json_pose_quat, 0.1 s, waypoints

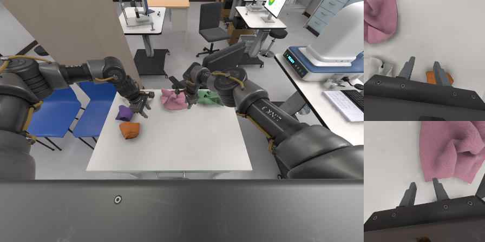R 662 -42 846, 9 11 -99, 94 31 12, 42. L 536 199 929, 6 -19 -98, -98 19 -10, 47. Base. Camera 120 -1 1493, 53 0 -85, 0 -100 0
{"right": {"position": [0.662, -0.042, 0.846], "rotation": [0.005, 0.583, 0.809, 0.073], "gripper": 0.042}, "left": {"position": [0.536, 0.199, 0.929], "rotation": [0.036, 0.632, -0.769, 0.092], "gripper": 0.047}, "base": [0.000, 0.000, 0.000]}

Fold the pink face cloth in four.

{"right": {"position": [0.669, -0.037, 0.845], "rotation": [0.005, 0.576, 0.815, 0.065]}, "left": {"position": [0.536, 0.199, 0.930], "rotation": [0.033, 0.635, -0.766, 0.092]}, "base": [0.001, 0.000, -0.001]}
